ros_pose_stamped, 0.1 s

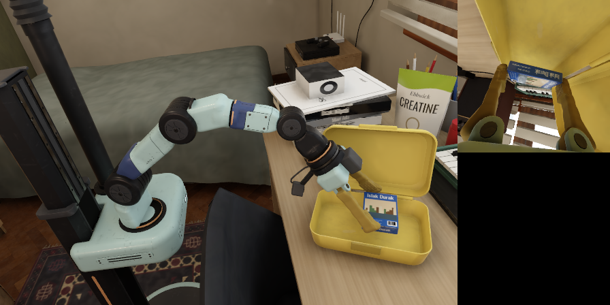R 551 -133 305, 59 -26 -76, 40 92 0, 88. Camera 337 -587 774, -6 83 -55, 99 -3 -15
pose: {position: {x: 0.5513, y: -0.1330, z: 0.3048}, orientation: {x: 0.192, y: 0.920, z: -0.071, w: 0.336}}
gripper: {position: 0.0876}

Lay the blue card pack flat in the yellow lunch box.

pose: {position: {x: 0.5515, y: -0.1342, z: 0.2799}, orientation: {x: 0.190, y: 0.920, z: -0.067, w: 0.335}}
gripper: {position: 0.0780}
